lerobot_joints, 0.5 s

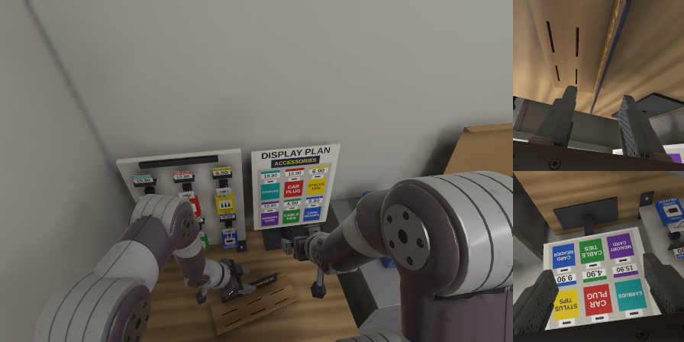R joints 0 -15 40 137 0 -20 0, 370 -189 1049, 61 0 -80, 0 100 0, 94. L joints -18 38 51 90 -60 -37 2, 379 -34 840, 15 -59 -79, 97 24 0, 47. Torso joints 768. Base. Camera 24 -12 1649, 73 -10 -68, -14 -99 0
{"right_j1.pos": -0.1, "right_j2.pos": -14.8, "right_j3.pos": 39.8, "right_j4.pos": 137.2, "right_j5.pos": 0.0, "right_j6.pos": -19.6, "right_j7.pos": 0.0, "right_grip.pos": 100, "left_j1.pos": -17.6, "left_j2.pos": 37.6, "left_j3.pos": 50.8, "left_j4.pos": 90.1, "left_j5.pos": -59.9, "left_j6.pos": -36.9, "left_j7.pos": 2.0, "left_grip.pos": 50, "t1.pos": 767.8, "forward.pos": 0.0, "left.pos": 0.0, "turn_left.pos": 0.0}

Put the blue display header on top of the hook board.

{"right_j1.pos": -0.1, "right_j2.pos": -14.8, "right_j3.pos": 39.8, "right_j4.pos": 137.2, "right_j5.pos": 0.0, "right_j6.pos": -19.6, "right_j7.pos": 0.1, "right_grip.pos": 100, "left_j1.pos": -17.6, "left_j2.pos": 37.6, "left_j3.pos": 50.7, "left_j4.pos": 90.2, "left_j5.pos": -60.1, "left_j6.pos": -36.8, "left_j7.pos": 2.3, "left_grip.pos": 44, "t1.pos": 767.8, "forward.pos": 0.0, "left.pos": 0.0, "turn_left.pos": 0.0}
